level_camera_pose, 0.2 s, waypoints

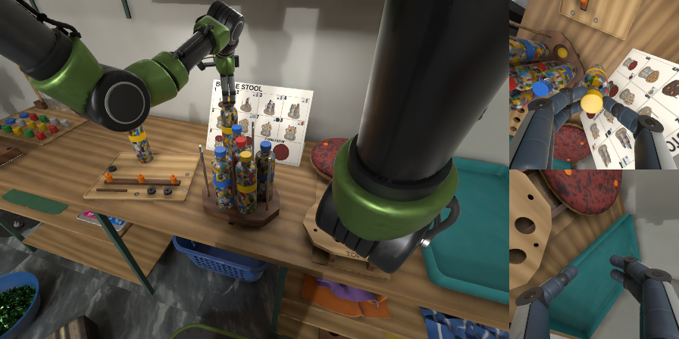R 431 387 475, 42 80 43, 55 -60 58, 45, tips 0 -32 146, 12 30 147, -12 30 147. L -88 314 737, 0 100 -2, -22 2 97, 20, tips 0 18 143, 12 -18 146, -12 -20 146. Base. Camera 604, 0 64 77, 100 0 0
R608597369542580543555440558045t500500500i500500500m500500500 L478579434500600498478502597020t500500500i500500500m500500500 B500500500

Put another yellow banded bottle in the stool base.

R608597369542580544555440558046 L495579433501600498487502599005t500472486i500524490m500527488
